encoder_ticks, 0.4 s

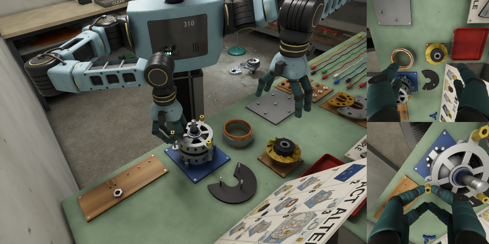R joints 89 34 -87 113 -90 93 -172, 402 -72 123, 0 0 -100, 32 95 0, 7, tips 18 -11 130, 19 12 130, -19 6 128, -19 -5 128. L joints 128 59 -114 113 -69 91 80, 423 240 221, 0 0 -100, 87 49 0, 110, tips 19 63 131, 19 -63 131, -19 -63 131, -19 63 132. Torso joints 696. Base. Camera 917 -51 611, -76 3 -65, 11 99 -9
3060,2432,1057,3333,1022,3102,89,7,18,-11,130,19,12,130,-19,6,128,-19,-5,128,3502,2720,755,3338,1257,3087,2960,110,19,63,131,19,-63,131,-19,-63,131,-19,63,132,696,0,0,2048

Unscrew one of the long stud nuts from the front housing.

3060,2432,1058,3332,1024,3104,115,9,18,-13,131,19,14,131,-19,8,128,-19,-7,128,3501,2720,755,3338,1257,3087,2960,110,19,64,131,19,-64,131,-19,-64,131,-19,63,132,696,0,0,2048
